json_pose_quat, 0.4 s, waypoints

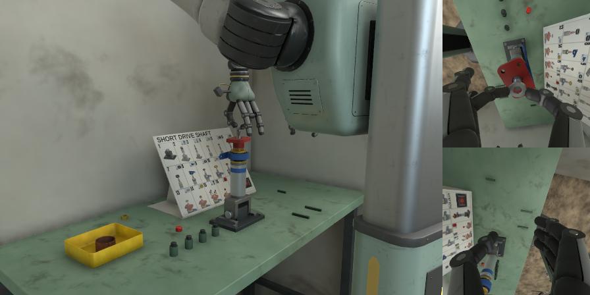R 457 -309 279, 0 0 -100, -85 -53 0, 63, tips 0 -41 144, 23 40 146, 0 40 146, -23 39 147. L 448 -10 306, 1 -1 -100, 100 3 0, 23, tips 0 23 129, 23 -78 145, 0 -18 131, -23 -77 145. Base. Camera -437 635 423, 83 -54 -16, -55 -84 0
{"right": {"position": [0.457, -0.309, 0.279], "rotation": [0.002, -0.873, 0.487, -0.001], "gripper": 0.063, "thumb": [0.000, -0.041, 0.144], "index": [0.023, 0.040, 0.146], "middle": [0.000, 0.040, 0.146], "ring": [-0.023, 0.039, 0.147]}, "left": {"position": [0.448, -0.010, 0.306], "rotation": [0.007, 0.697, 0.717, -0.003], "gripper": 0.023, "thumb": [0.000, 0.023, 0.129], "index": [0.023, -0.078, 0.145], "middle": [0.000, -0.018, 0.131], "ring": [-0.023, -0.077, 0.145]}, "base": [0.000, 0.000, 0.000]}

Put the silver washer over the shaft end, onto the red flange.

{"right": {"position": [0.457, -0.308, 0.279], "rotation": [0.003, -0.872, 0.489, 0.001], "gripper": 0.064, "thumb": [0.000, -0.042, 0.145], "ring": [-0.023, 0.040, 0.147]}, "left": {"position": [0.448, -0.010, 0.301], "gripper": 0.008, "thumb": [0.000, 0.019, 0.127], "middle": [0.000, -0.010, 0.128], "ring": [-0.023, -0.078, 0.145]}, "base": [0.000, 0.000, -0.001]}
